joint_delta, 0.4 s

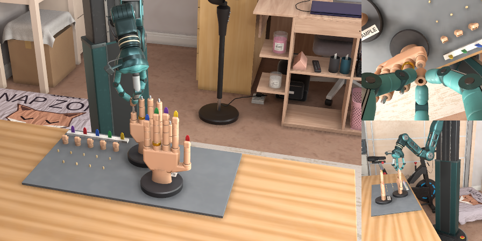R joints 30 13 121 12 -95 164, 428 -205 1065, 0 0 -100, -99 16 0, 14, tips 0 -17 151, 13 7 150, -12 7 150. Torso joints 832. Base. Camera 1778 -823 1792, -76 44 -48, 50 87 1

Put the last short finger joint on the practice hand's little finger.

R500480472501547488499t500500500i501499500m500499500 B500500500
